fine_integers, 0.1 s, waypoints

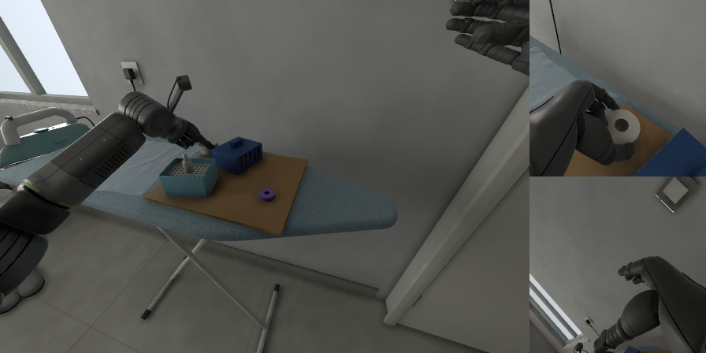R 555 -213 1202, 31 94 11, 88 -33 35, 96, tips 15 -12 123, 21 106 124, 4 106 125, -13 107 122, -28 104 102. L 795 234 934, 43 -51 -74, -77 -64 0, 33, tips 15 -13 124, 15 -80 126, 6 -43 68, -10 -40 61, -21 -39 55. Camera 252 7 1177, 83 8 -55, 8 -100 -2
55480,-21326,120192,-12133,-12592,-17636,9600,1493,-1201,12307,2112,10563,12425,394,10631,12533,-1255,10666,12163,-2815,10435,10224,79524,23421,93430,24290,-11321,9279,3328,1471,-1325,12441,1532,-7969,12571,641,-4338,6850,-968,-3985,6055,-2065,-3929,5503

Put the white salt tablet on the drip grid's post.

55449,-21344,120196,-12129,-12603,-17646,9600,1492,-1201,12307,2112,10562,12425,393,10631,12533,-1256,10666,12164,-2815,10434,10224,75670,23211,98237,24223,-11428,9249,1876,1569,-2478,12338,1620,-6854,12472,641,-4340,6498,-981,-3999,5933,-2088,-3982,5272
